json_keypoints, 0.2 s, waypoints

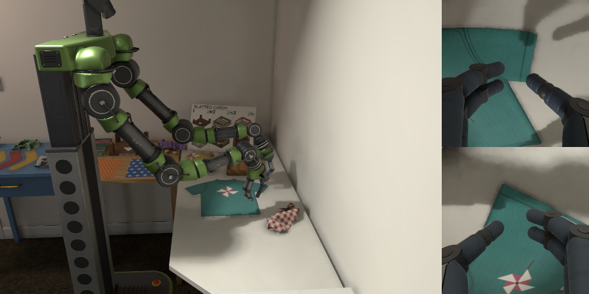R 647 -6 84, -7 -5 -100, -85 -53 9, 26, tips 0 -22 146, 12 21 147, -12 21 147. L 717 205 84, -8 4 -100, 86 -50 -9, 24, tips 0 21 146, 12 -20 147, -12 -20 147. Base. Camera 427 -1431 914, 5 92 -38, 100 -5 0
{"right": {"points": [655.9, -0.1, 203.8, 666.9, 6.0, 82.3, 628.1, -18.1, 86.3], "thumb": [0.0, -21.9, 145.6], "index": [11.5, 20.8, 146.8], "middle": [-11.5, 21.4, 146.7]}, "left": {"points": [725.7, 199.3, 203.2, 735.7, 193.4, 81.7, 697.6, 215.6, 85.6], "thumb": [0.0, 21.1, 145.5], "index": [11.5, -20.5, 146.7], "middle": [-11.5, -20.3, 146.8]}, "base": [0.0, 0.0, 0.000]}

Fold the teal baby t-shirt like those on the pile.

{"right": {"points": [660.8, -2.5, 187.9, 671.9, 3.5, 66.4, 632.3, -20.1, 70.4], "thumb": [0.0, -21.9, 145.7], "index": [11.5, 21.5, 146.9], "middle": [-11.5, 21.2, 146.8]}, "left": {"points": [729.1, 200.3, 187.0, 739.3, 194.4, 65.5, 700.8, 216.8, 69.4], "thumb": [0.0, 21.3, 145.6], "index": [11.5, -19.6, 145.9], "middle": [-11.5, -20.6, 146.9]}}
